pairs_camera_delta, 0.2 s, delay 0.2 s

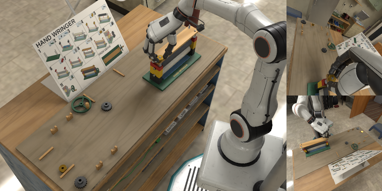R 71 -165 1390, 0 63 78, -97 18 -15, 19, tips 22 44 176, 34 84 177, 9 84 177, -14 57 86, -30 57 78. Camera 1172, 1 -63 -78

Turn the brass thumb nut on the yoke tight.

position x=+0 y=+1 z=+0 rotation rx=-0.1 ry=+16.9 rz=+21.1 grip=-15 thumb thumb_x=+2 thumb_y=+24 thumb_z=-7 index index_x=-2 index_y=-8 index_z=-3 middle middle_x=+0 middle_y=-10 middle_z=-4 ring ring_x=-1 ring_y=+1 ring_z=-5 little little_x=-1 little_y=+2 little_z=-5
